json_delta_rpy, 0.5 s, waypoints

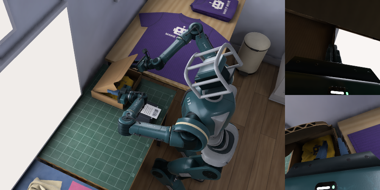R 576 -204 148, 87 -5 -49, -7 -100 -4, 33. L 598 33 124, 99 9 -11, -10 99 -6, 2. Base. Camera -8 1007 1579, 23 -57 -79, -89 -44 6

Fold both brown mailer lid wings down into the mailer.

{"right": {"position": {"x": -42.2, "y": 0.8, "z": 23.9}, "rotation": {"roll": -0.4, "pitch": 1.0, "yaw": 0.6}, "grip": 0.18}, "left": {"position": {"x": 0.0, "y": 1.1, "z": -2.8}, "rotation": {"roll": 0.3, "pitch": 0.9, "yaw": 0.6}, "grip": 0.00}, "base": {"forward": -0.1, "left": 0.2, "turn_left": 0.0}}
